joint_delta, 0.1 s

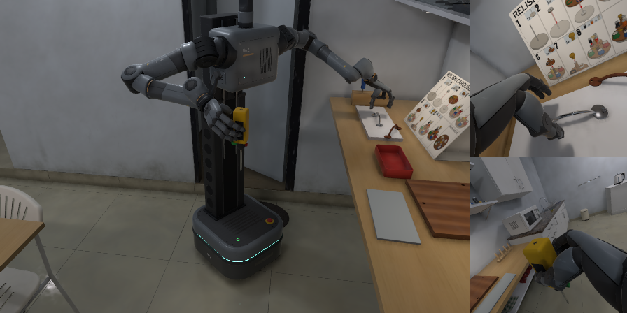R joints -49 57 25 144 12 -31 121, 473 -380 266, 71 51 -49, 61 -79 7, 36, tips 23 18 124, 26 71 125, 6 70 124, -14 68 121. L joints -42 75 15 115 31 -55 84, 422 593 87, 8 -2 -100, -57 -82 -3, 74, tips 17 -1 124, 27 -89 125, 6 -93 125, -13 -40 66. Torso joints 678. Base. Camera 1212 -1020 702, -67 56 -48, 64 77 -1

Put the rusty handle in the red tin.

R500499498500498501500485t501530492i498483496m500491497r500495498 L535508455495471575491481t500490500i499509500m500512500r500500500 T502 B500500500
